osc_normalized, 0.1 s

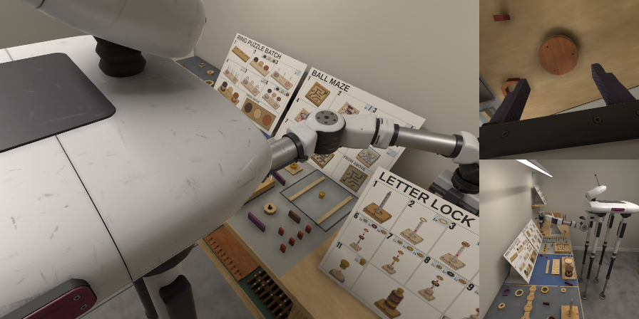R 812 -328 85, -1 0 -100, -10 -100 0, 86. Base. Camera 60 -345 696, 50 56 -66, 77 -63 4

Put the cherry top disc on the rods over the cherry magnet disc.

[0.000, 0.000, 0.000, 0.000, 0.000, 0.000, -0.56, 0.000, 0.000, 0.000]
